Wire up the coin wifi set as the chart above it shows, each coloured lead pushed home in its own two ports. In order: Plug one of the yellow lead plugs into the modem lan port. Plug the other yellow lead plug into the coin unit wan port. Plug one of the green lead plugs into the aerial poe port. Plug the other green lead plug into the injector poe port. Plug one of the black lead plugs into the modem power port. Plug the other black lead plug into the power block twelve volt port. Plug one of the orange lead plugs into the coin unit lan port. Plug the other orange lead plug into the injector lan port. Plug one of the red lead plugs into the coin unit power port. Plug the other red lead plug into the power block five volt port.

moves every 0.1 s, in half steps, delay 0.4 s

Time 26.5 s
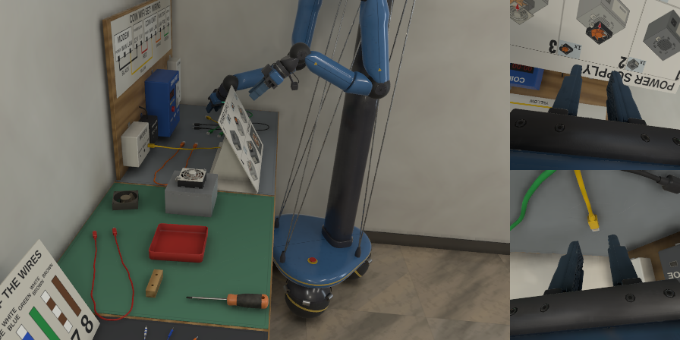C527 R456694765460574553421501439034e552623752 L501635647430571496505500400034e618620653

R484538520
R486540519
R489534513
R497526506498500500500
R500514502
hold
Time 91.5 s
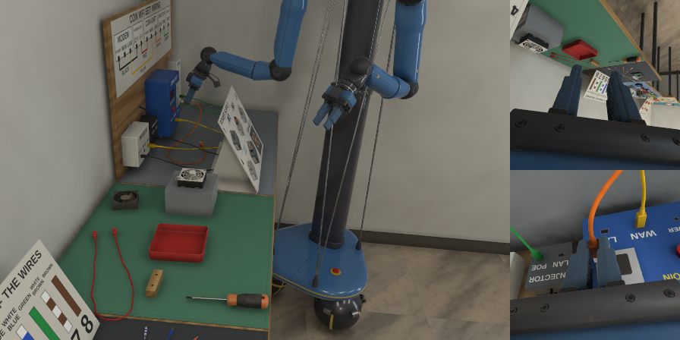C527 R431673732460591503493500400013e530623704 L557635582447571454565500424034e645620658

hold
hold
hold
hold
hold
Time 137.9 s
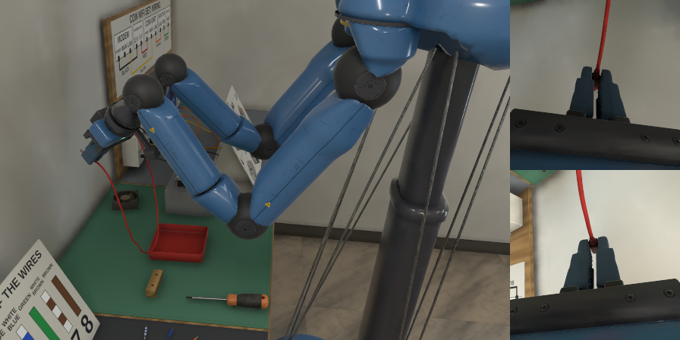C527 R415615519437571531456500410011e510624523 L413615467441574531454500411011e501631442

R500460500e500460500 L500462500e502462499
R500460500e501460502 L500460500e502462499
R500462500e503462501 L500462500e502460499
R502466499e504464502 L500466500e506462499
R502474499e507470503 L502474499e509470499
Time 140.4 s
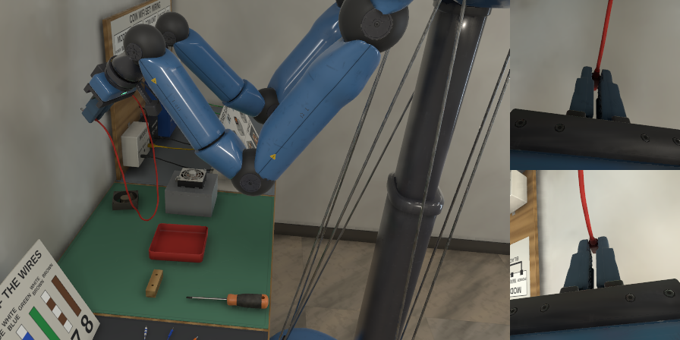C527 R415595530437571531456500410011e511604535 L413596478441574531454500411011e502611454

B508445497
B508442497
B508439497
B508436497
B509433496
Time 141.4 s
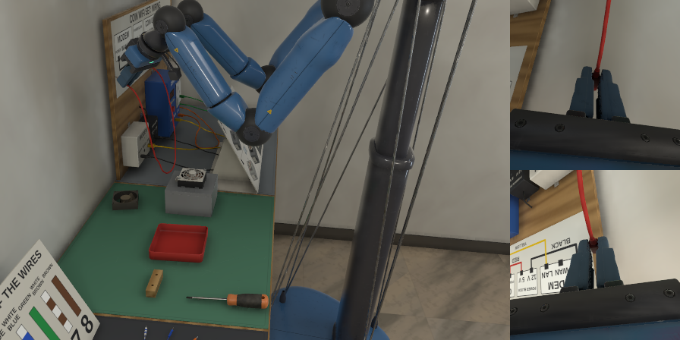C527 R418595597437571533454500411011e514604599 L415595545442574533452500412011e503611519

B509431496
B510431497
B509433497
B508436496
B508439496
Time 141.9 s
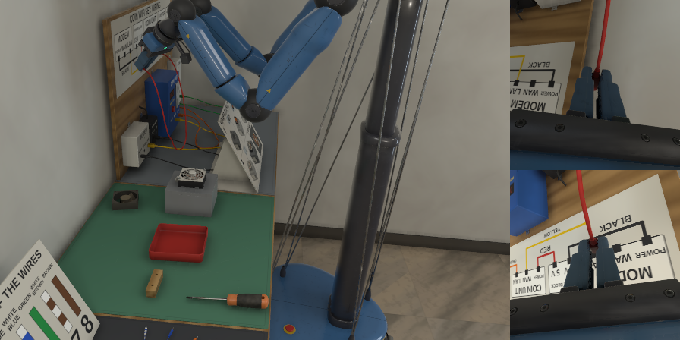C527 R420595640438571533453500412011e516604640 L416596588442574533450500413011e504611560

B508442497
B507446497
B507450497
B506455498
B506460498
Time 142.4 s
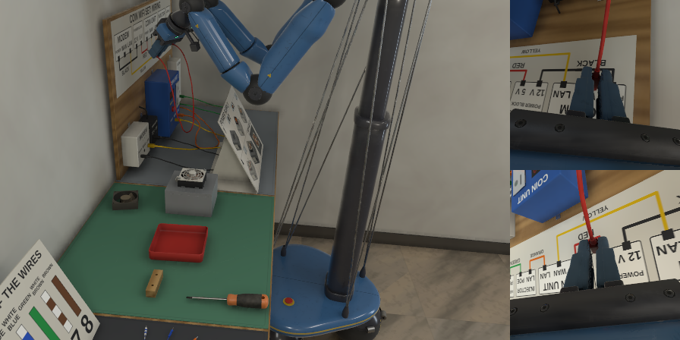C527 R423595678438571534451500413011e519604676 L419595626442574534449500414011e506611596

B505465498
B504470498
B503476499
B502482499
B502488499
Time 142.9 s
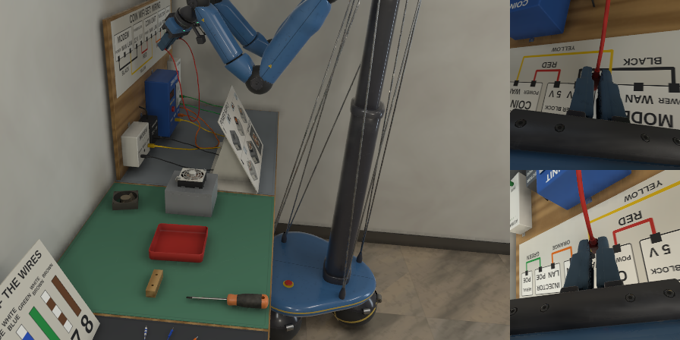C527 R425595704439571535451500413011e521604701 L420595652443574534448500414011e507611621

hold
hold
hold
hold
hold
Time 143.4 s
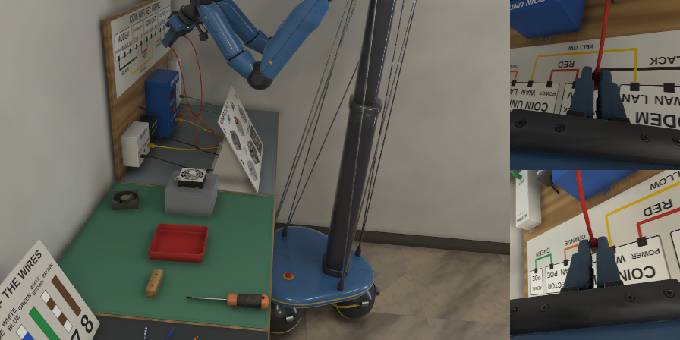C527 R426595713439571535450500413011e522604710 L421595662443574535448500415011e507611630

hold
hold
hold
hold
hold
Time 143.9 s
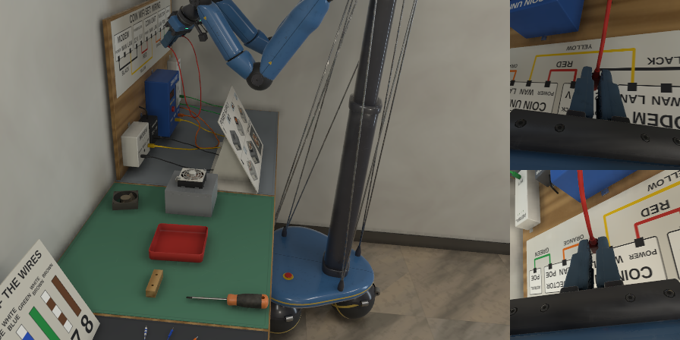C527 R426595712439571535450500413011e522603710 L421595660443574535448500415011e507611630

hold
hold
hold
hold
R506520498494494499500 L500512500500498500500
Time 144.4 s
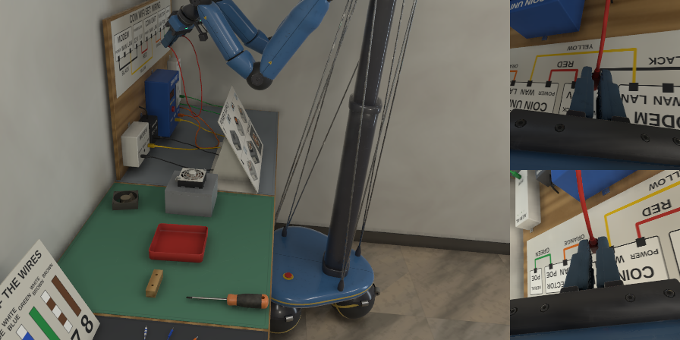C527 R426595712439571535450500413011e522604710 L421596660443574535448500415011e507611630

R512544493492488499500 L498528497499494498500
R519568491489482498500 L498540494499490498500
R523586491483476497500 L499548496499488498500
R523594491481474494500 L498556497499486498500
R521598492481474494500 L496562495498486497500
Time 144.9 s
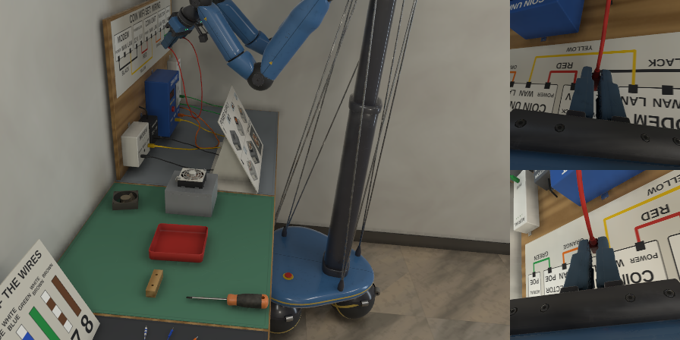C527 R427600712438572530454498411011e525606712 L420599660443575533450500413011e509612630

R517600493482474496500 L495566494498486497500
R512600493482476496500 L495568494498486497500
R506600495485478496500 L495566494499484496500
R503600498486480498500 L495566494500484497500
R503598498486486501500 L497566492499484498500
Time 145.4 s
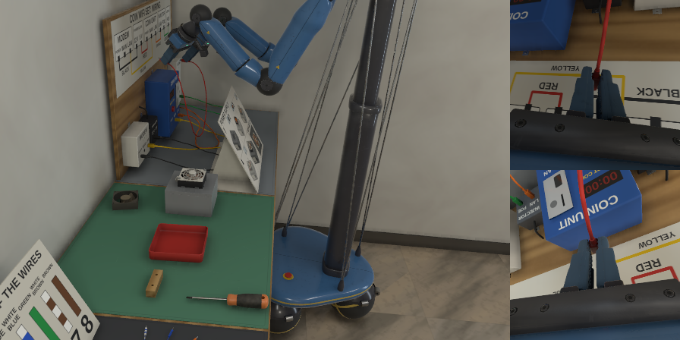C527 R433626709437578503476484404011e540616720 L419615659441577525461500408011e518616629

R504598495487490502500 L498564494498486497500
R505598489488492504500 L498564494498486497500
R503596488489496505500 L497564492499486496500
R493592488491498504500 L496556495500488497500
R482584489494500505500 L496546495499488498500
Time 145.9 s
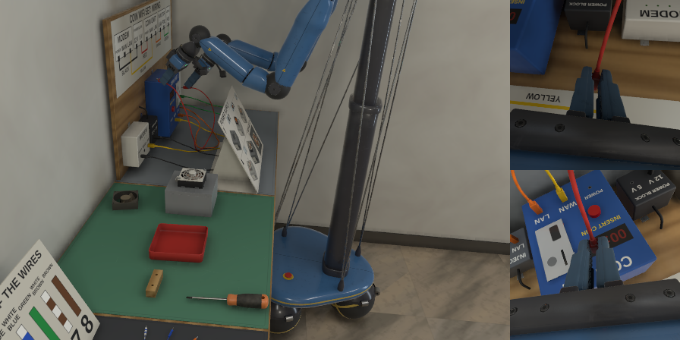C527 R434654708439577482491470405011e549619725 L418633657441579515475500403011e524618629

R474560494 L498536497499490498500
R473538497 L499526498
R483518500500500500500 L502512499502498499500
L502502499
L502498499
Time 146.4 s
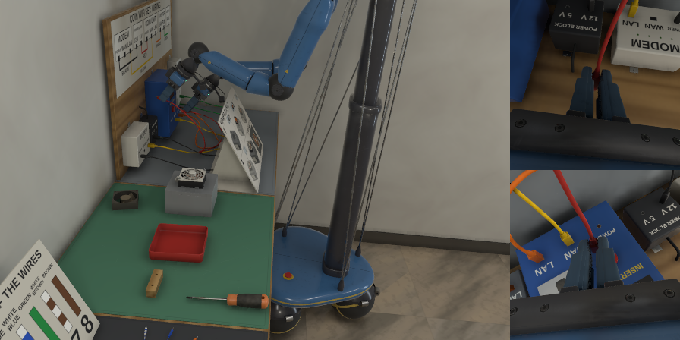C527 R431678705436573475494463407011e546618725 L417648656441581507487500401011e526619629

hold
hold
hold
R499500498
R498498497
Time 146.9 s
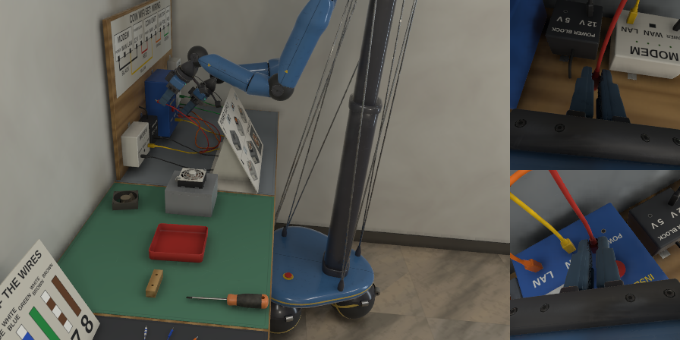C527 R429680705436573475494463407011e543617725 L417650656442581508488500401011e526619629

R499498498
hold
hold
R497512490
R496526478
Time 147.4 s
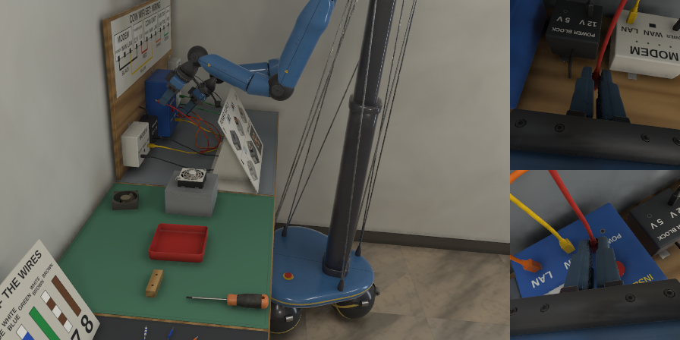C527 R428680705437573475494463407011e543617725 L417650656442581508488500401011e526619629

R496532474
R495532476
R488520484
R485510493499500498500
R483502497
R486502501
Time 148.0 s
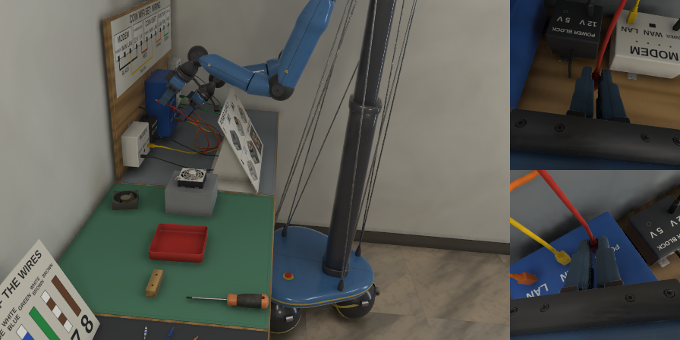C527 R427686701436573475494463407011e539615723 L417650656442581507488500401011e526619629

R490500500
R493500500
hold
hold
R486500501
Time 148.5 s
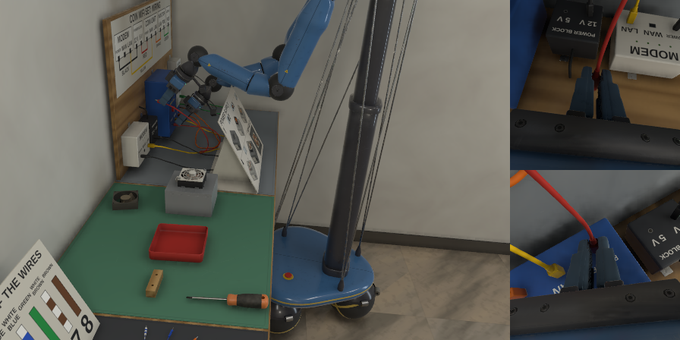C527 R424688699437573474494462408011e533612722 L417650656442581508488500401011e526619629

R478500501500502503500
R476500500501502504500
R474500502502502506500
R478500501500500503500
R481500501500500500500
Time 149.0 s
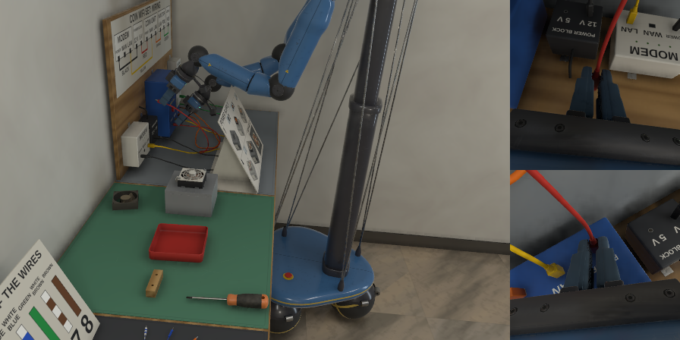C527 R423688699437574474494462408011e532612722 L418649656442581508488500401011e526619629

R481500501501502502500
R480500500501502504500
hold
hold
R486500501
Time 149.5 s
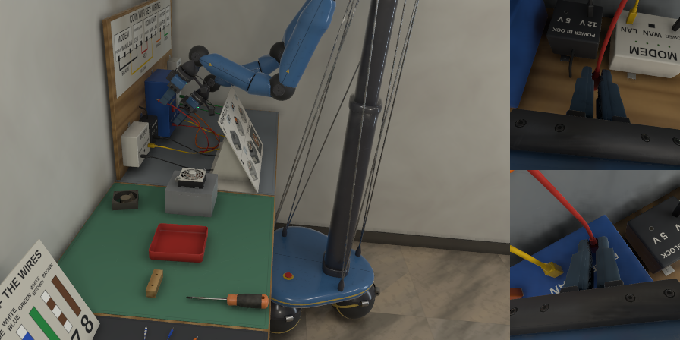C527 R422688699437574474494463407011e530611722 L418649655442581508488500401011e526619629

R493500500
R497500500500500500500
R503498500
R504500499
hold
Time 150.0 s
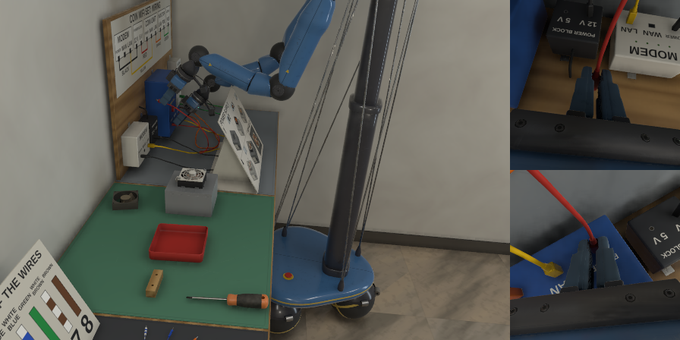C527 R422688699436573475494463407011e532612722 L417650655442581508488500401011e526619629

hold
hold
R504498499500500500523
hold
hold
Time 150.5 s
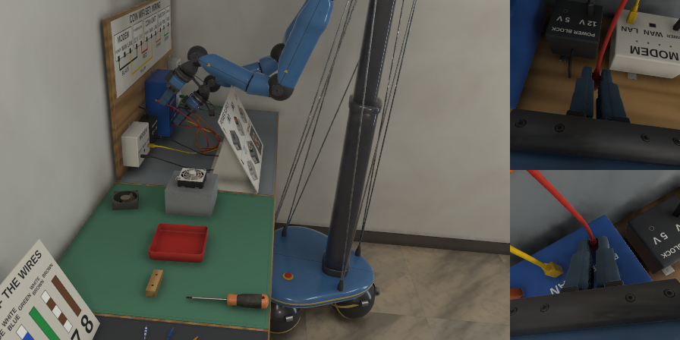C527 R422688699436573475494463407011e532612722 L417650656442581507488500401011e526619629

hold
hold
hold
R501498502 L498502501499500498500
R513482508 L498516511498498494500
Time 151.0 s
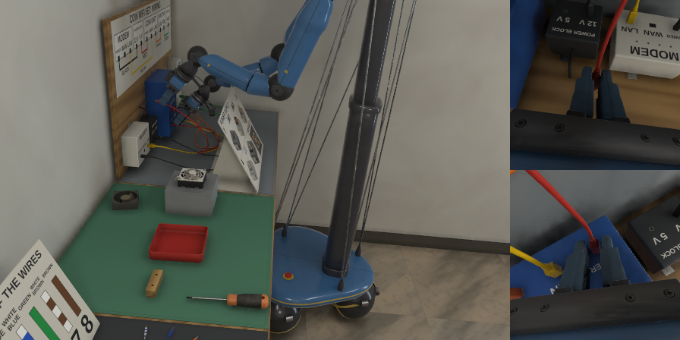C527 R423688699436573475494463407033e533612722 L417650656442581508488500401011e526619629

R530462518502500499500 L499532523499498488500
R549450536507502500500 L500546534500496483500
R561444552511504502500 L501556542499496478500
R566448563515504504500 L500558544501496477500
R566450570520506503500 L501556542501496477500
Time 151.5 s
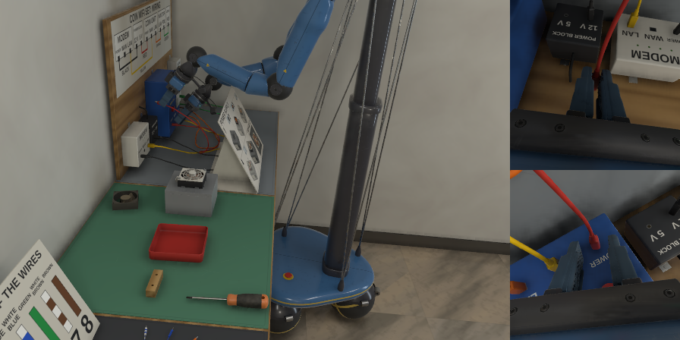C527 R426684701437573475494463407034e539615723 L417654658446584506489500401011e524618630

R566452570521506502500 L499544533500498483500
R566452570521506502500 L499530523501498487500
R566452570520506503500 L501516512
R566452570520506503500
R565452569521504502500
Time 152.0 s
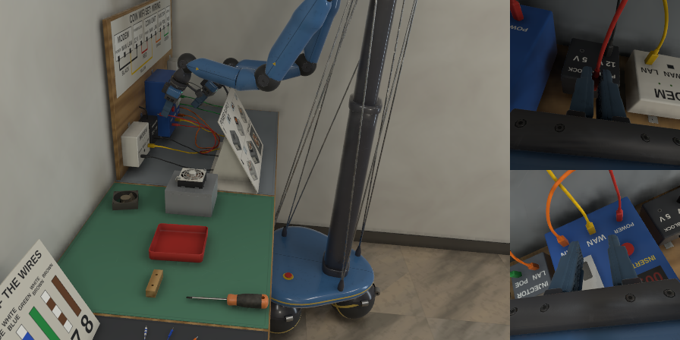C527 R444669718434575489490478403034e563622726 L416669669463593504492501400011e513612637

R559456564520504500500
R544466550516504501500
R529478533510502500500
R515490517506502501500
hold
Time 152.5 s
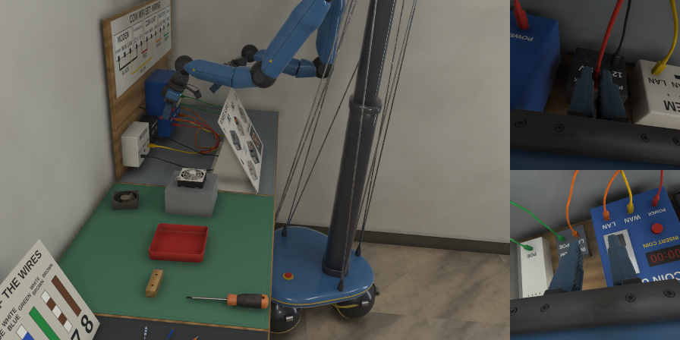C527 R462656736433574506486495401034e580623726 L417671670466594504493502400011e511611638

hold
R500500500
L500502500
L500516503
L500530507
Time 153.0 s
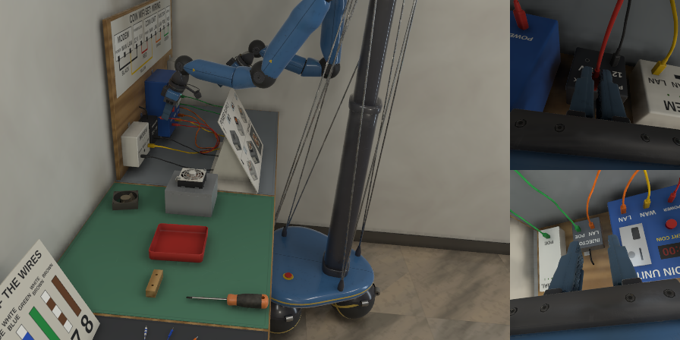C527 R466653741433573511485500401034e584623726 L416671670466594504493502400011e511611638

L500538507
L500538507
L500538507
L500538507
L500538507
L499534508
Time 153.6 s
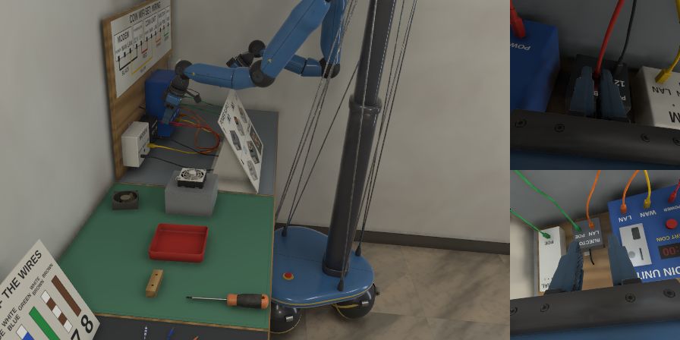C527 R466653741433573511485500401034e584623726 L416678672466594504493502400011e509610639

L492522506
L487510502
L483502500
L486500501
L491498501
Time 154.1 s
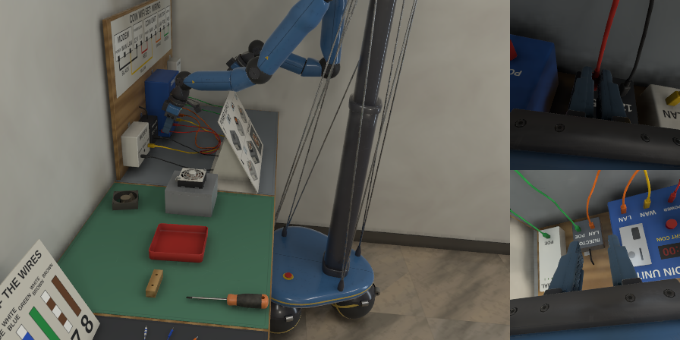C527 R466653741433573511485500401034e584623726 L416688674466594504493502400011e505607642

hold
hold
hold
L488500501
L480500503500500503500
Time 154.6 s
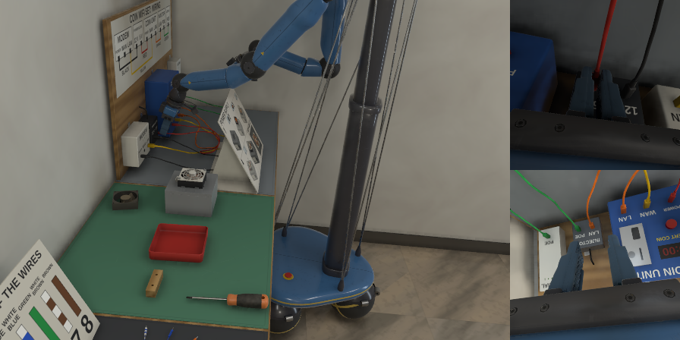C527 R466653741432573511485500401034e584623726 L413689674466594504493502400011e502605643

L477500502499500506500
L474500502
hold
L483500500501500502500
R496502501
hold
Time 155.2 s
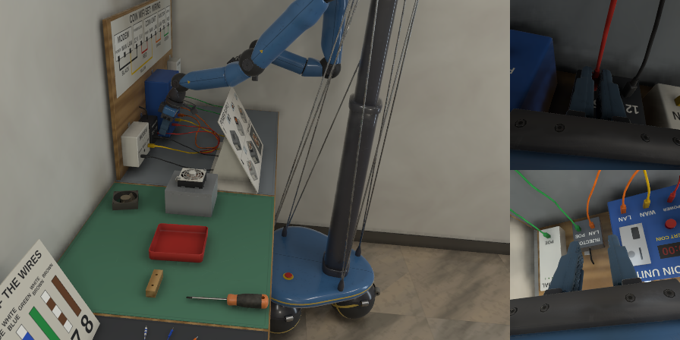C527 R467653741432573511485500401034e584623726 L412689674465594503493501400011e499602644

L481500501501500504500
hold
hold
L493500500501500502500
L503500500500500500500
L504500499
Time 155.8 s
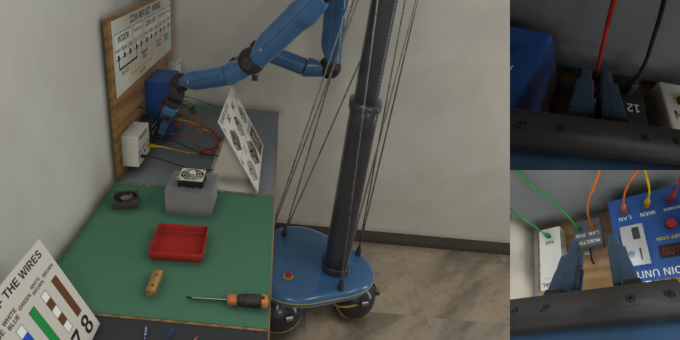C527 R467653741432573511485500401034e584623726 L412689674466594503494501400011e498602644

hold
hold
hold
hold
L504498499502500499523
hold
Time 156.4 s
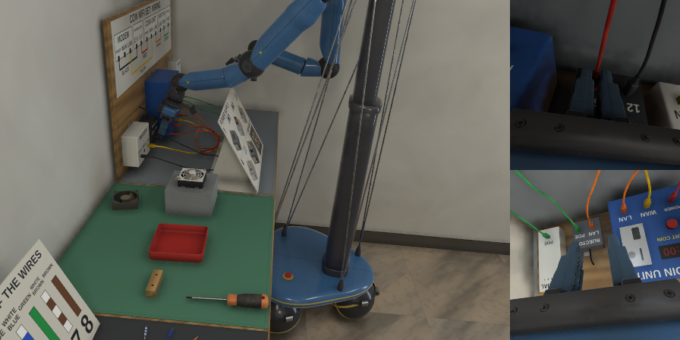C527 R466653741433573511485500401034e584623726 L412689674465594503494501400011e500603643

hold
hold
hold
hold
L502486499
